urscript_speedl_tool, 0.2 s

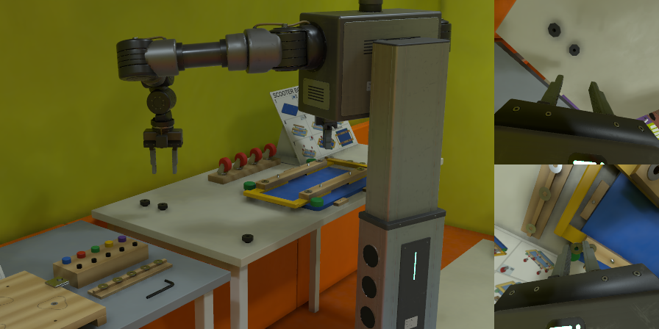R 288 633 2468, 0 100 0, 12 0 -99, 23. L -248 586 1996, 0 100 0, 100 0 -1, 49. Base. Camera 727, 0 28 96, 100 0 0

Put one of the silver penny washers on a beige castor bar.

speedl(in_tool([-0.173, 0.142, -0.004, -0.01, -0.01, -1.40]), a=5) # right
rq_move(219) # right
speedl(in_tool([0.000, 0.000, 0.000, 0.00, 0.00, 0.00]), a=5) # left
rq_move(140) # left
set_base([0.000, 0.000, 0.00])
